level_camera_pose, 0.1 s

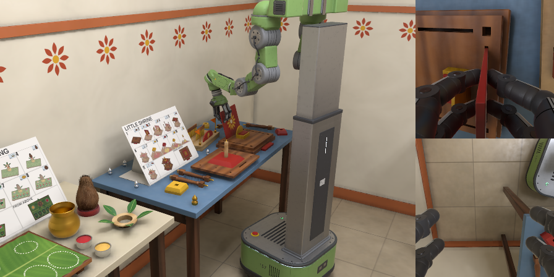R 734 630 2652, 0 100 0, -50 0 -86, 93, tips 18 -55 147, 18 55 147, -18 54 147, -18 -54 147. L 96 753 2378, 28 95 -12, -81 29 51, 0, tips 18 7 146, 18 -9 146, -18 -8 146, -18 7 146. Base. Camera 895, 0 34 94, 100 0 0
R684657913500600500450500414093t500500500i500500500m500500500r500500500 L524688845528595488419529551000t500500500i500500500m500500500r500500500 B500500500

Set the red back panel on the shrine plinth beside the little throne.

R684657913500600500450500414094m500501500 L524688845524597491418525552001t500476485i500536475m500537474r500465476
